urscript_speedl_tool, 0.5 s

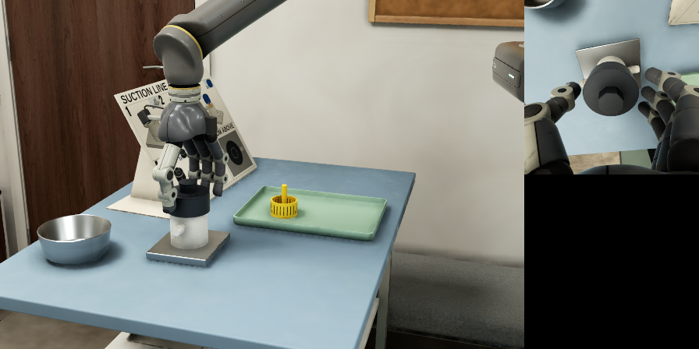R -139 424 1216, 0 100 0, 48 0 88, 94, tips 0 -60 176, 30 57 178, 0 57 178, -30 58 178. Base. Camera 1394, 0 31 95, 100 -1 0

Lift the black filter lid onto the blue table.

speedl(in_tool([-0.004, -0.001, 0.000, 0.00, 0.00, 1.97]), a=5)
rq_move(99)
set_thumb([0.000, 0.000, 0.000])
set_index([0.000, 0.000, 0.000])
set_middle([0.000, 0.000, 0.000])
set_ring([0.000, 0.000, 0.000])
set_base([0.000, 0.000, 0.000])
